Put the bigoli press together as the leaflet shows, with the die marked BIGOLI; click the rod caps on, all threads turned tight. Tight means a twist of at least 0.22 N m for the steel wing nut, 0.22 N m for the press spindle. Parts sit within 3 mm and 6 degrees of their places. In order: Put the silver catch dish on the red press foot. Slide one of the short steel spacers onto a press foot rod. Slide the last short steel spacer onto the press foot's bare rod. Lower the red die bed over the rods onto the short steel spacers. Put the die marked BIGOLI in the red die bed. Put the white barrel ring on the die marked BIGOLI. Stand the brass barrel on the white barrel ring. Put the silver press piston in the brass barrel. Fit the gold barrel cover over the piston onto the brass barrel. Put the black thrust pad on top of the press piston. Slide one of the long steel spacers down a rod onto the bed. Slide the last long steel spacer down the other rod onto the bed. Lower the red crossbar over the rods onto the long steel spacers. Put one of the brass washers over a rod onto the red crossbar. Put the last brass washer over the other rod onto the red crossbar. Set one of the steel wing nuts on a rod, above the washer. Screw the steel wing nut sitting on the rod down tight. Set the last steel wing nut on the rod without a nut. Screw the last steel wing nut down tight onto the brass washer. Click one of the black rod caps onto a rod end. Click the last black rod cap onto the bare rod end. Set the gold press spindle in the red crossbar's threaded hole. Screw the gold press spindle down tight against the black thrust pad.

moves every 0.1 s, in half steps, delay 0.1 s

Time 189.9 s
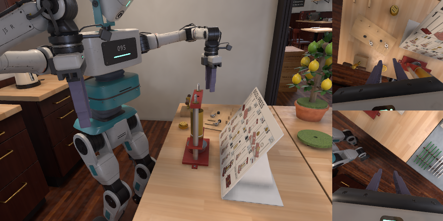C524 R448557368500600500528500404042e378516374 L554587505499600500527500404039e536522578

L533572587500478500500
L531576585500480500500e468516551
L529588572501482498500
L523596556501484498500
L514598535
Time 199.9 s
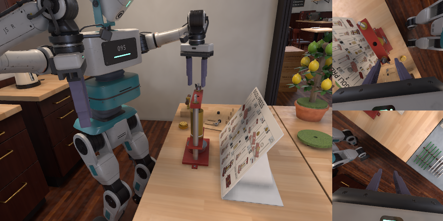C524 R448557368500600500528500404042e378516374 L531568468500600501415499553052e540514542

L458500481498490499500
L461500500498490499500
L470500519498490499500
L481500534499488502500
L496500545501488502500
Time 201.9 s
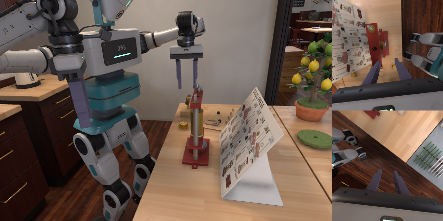C524 R448557367500600500528500404042e378516374 L521569465501600500401501514052e539511536

L517500544502488501500
L529500532502488501500
L534500511502488501500
L537502491502488501500
L532502471502488501500
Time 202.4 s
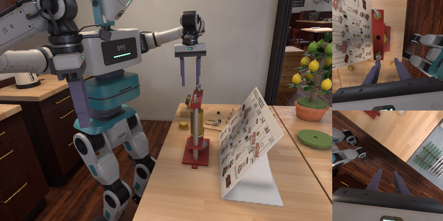C524 R448557368500600500528500404042e378516374 L526568472500600500400500503051e540512545

L522502456500488500500e494492459
L507502448499488498500
L491500448499490498500
L476500458498490499500
L467500477498490499500
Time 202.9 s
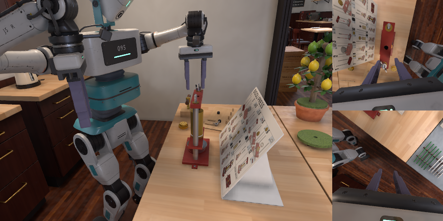C524 R448557368500600500528500404042e378516374 L529569461500600501400500492052e539511535

L465500499498490499500
L464500517500488500500
L474500535500488500500
L486500546500490500500
L502500546501488502500
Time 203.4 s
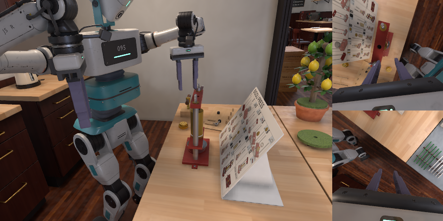C524 R448557367500600500528500404042e378516374 L521569463501600499402501481052e539511535

L517500538501488502500e504498538
L530500520502488501500
L539500502502488501500
L540502482500488500500
L535502470501490498500
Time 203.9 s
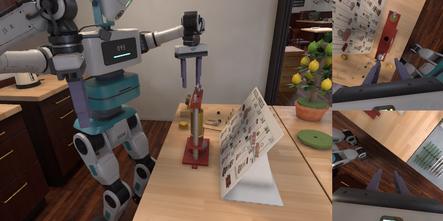C524 R448557368500600500528500404042e378516374 L527569469499600500405499470051e540511543

L521500477501494498500
L507500487
L501500496
hold
hold
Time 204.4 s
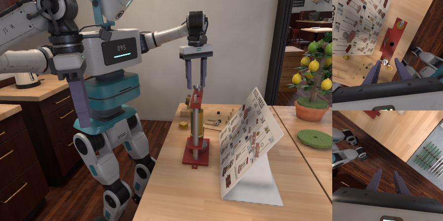C524 R448557368500600500528500404042e378516374 L531569465500600500406500467052e539511539

hold
L510504503
L517508505
L513514506
L506514502
L502510501
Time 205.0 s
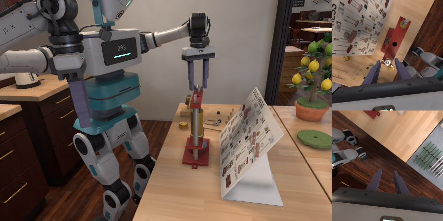C524 R448557368500600500528500404042e378516374 L533571466500600500406500467052e540512540

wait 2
L500500500500500500460
L500498500500500500460
L500498500500500500460
hold
L500500500500500500468
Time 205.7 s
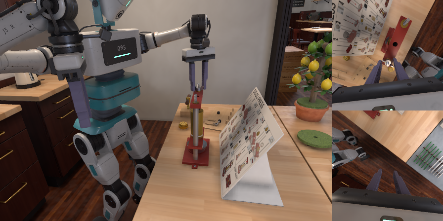C524 R448557368500600500528500404042e378516374 L533572466500600500406500467032e540513540

hold
L500500500500506500500
L500500500500538500500
L500500500500572500500e500502500
L500500500500588500500
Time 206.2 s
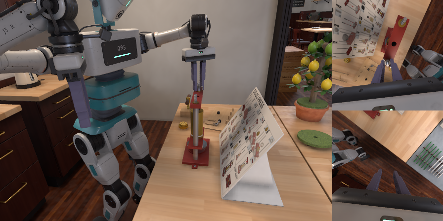C524 R448557368500600500528500404042e378516374 L533572466500600500402500478020e540513540

L500500500500590500500
L500500500500590500500
L500500500500588500500e501502498
L500500500500570500500
L500500500500546500500
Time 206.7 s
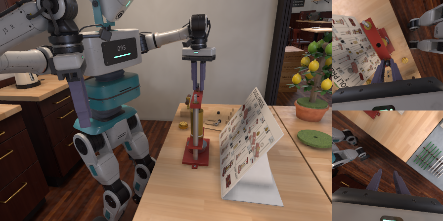C524 R448557368500600500528500404042e378516374 L533572466500600500418500557020e540515540

L500500500500524500500
hold
L500500500500506500500
hold
hold
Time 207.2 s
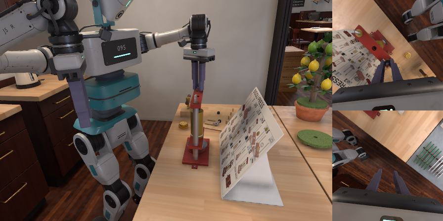C524 R448557368500600500528500404042e378516374 L533572466500600500431500573021e540515540

L500500500500504500516
hold
hold
hold
hold
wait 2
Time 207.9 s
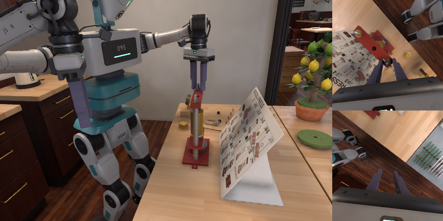C524 R448557368500600500528500404042e378516374 L533572466500600500432500574037e540515540

hold
L499488502500498500500
L501476502
L505466505
L511464513
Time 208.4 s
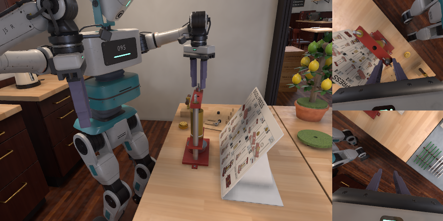C524 R448557368500600500528500404042e378516374 L533568466500600500432500573037e540514540

L525470531500504500500
L537486549500508500500
L546520560500512500500
L548558562500512500500e504528563
L543586557502510501500
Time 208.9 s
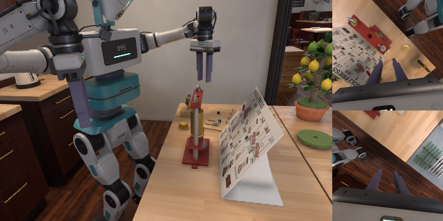C524 R448557368500600500528500404042e378516374 L542567478500600499437500578037e541515550

L537598549500510500500
L534604544500508500500
L534604544501508498500
L536604545501508498500
L534604544500508500500e492532537
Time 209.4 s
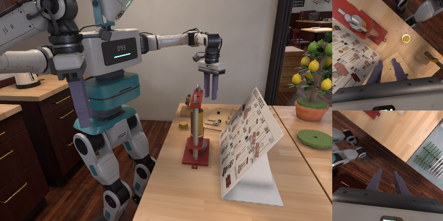C524 R448557368500600500528500404042e378516374 L552594491500600500444500583037e540527564

L534604544500508500500
L536600545501508498500
L530594541500508500500
L526582536500506500500
L519558524499504498500
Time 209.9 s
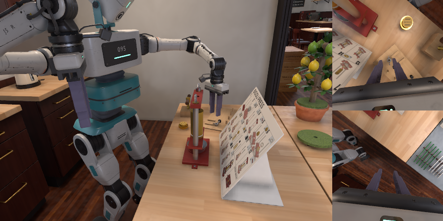C524 R448557368500600500528500404042e378516374 L561622503499600501450499587037e538537571

L512536516499502498500
L506516508
L501506502
hold
hold
hold
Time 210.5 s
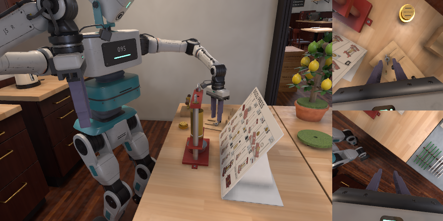C524 R448557368500600500528500404042e378516374 L563629506500600500452500588037e537540573

hold
L501518498
L499538496500498500500
L499540498
L499530498
L500516500
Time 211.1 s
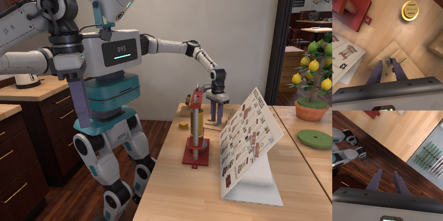C524 R448557368500600500528500404042e378516374 L563635505500600500451500587037e538543571

hold
hold
L500500500500500500463
hold
hold
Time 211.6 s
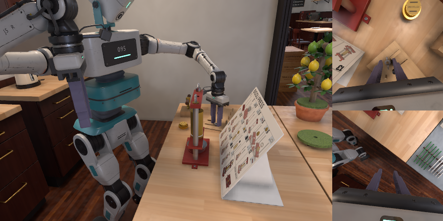C524 R448557368500600500528500404042e378516374 L563637505500600500451500587037e537544571

hold
hold
hold
L501484498
L499464496
L492438483
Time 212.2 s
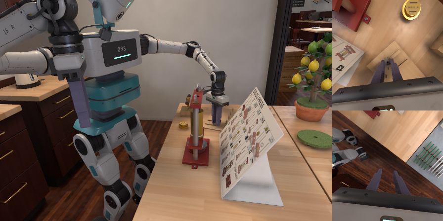C524 R448557368500600500528500404042e378516374 L563636505500600500451500587021e538543571

L485418471
L480404459e508466484
L477400455e511460474
L475398452e511462466
L475398452e512462464
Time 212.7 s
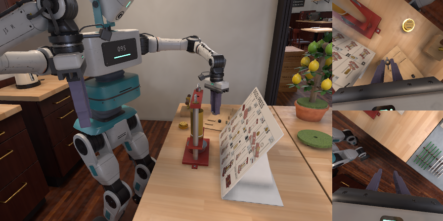C524 R448557368500600500528500404042e378516374 L559613497501600500451500587021e539535569

L474396450500498500500
L473398452
L475396452
L475398452
L476398450499498502500e498448446
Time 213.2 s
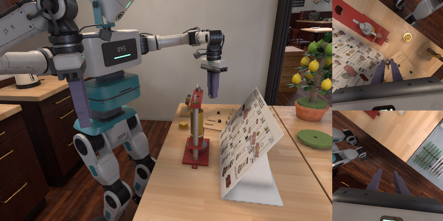C524 R448557368500600500528500404042e378516374 L552585483501600500450500587021e541525557

L475400448
L470408440
L463422428
L457448412
L452474400501498498500e472474402
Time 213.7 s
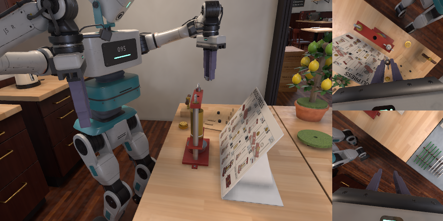C524 R448557368500600500528500404042e378516374 L544559468500600500449500586021e539512540

L449496397e467484404
L448510399498498499500e464494408
L454518407e462502416
L461518419e463504430
L472512443
